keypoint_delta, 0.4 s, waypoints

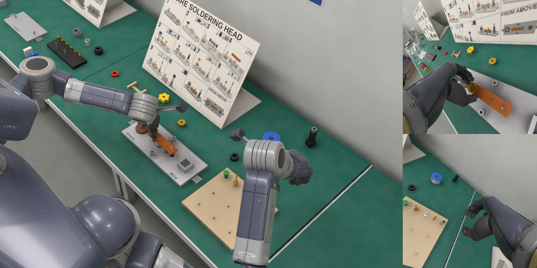R 194 905 653, 0 100 0, 74 0 67, 30, tips 15 24 124, 24 69 125, 6 69 125, -10 40 66, -22 39 59. L -150 1038 949, 1 100 -1, 13 -1 -99, 31, tips 15 -24 124, 24 -70 125, 6 -70 125, -10 -40 66, -21 -39 60. Base. Camera 1097, 0 74 67, 100 0 0

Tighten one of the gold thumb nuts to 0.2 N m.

R500500500496500497503500503t499500500i500501500m500501500r500500500l500500500 L500502498529500526464499475t500500500m500499500r500500500l500500500 B500500500
